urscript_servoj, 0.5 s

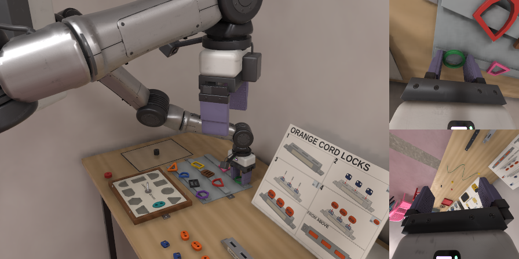R joints 99 23 -82 77 -85 102 -125, 599 -109 558, 0 0 -100, 0 100 0, 94. L joints 21 33 -1 47 32 -74 36, 455 569 27, 0 0 -100, -85 53 0, 45. Torso joints 522. Base. Camera 757 -636 778, -34 85 -41, 93 36 -2
servoj([1.7226, 0.3999, -1.4375, 1.3439, -1.4754, 1.7888, -2.1779]) # right
rq_move(0) # right
servoj([0.3608, 0.5774, -0.0157, 0.8205, 0.5667, -1.2894, 0.6306]) # left
rq_move(133) # left
set_torso([0.522])
set_base([0.000, 0.000, 0.0000])

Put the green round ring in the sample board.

servoj([1.7221, 0.4010, -1.4374, 1.3465, -1.4749, 1.7888, -2.1763]) # right
servoj([0.2874, 0.5943, 0.0068, 0.9674, 0.5784, -1.3599, 0.6817]) # left
rq_move(144) # left
set_base([0.000, 0.000, 0.0002])
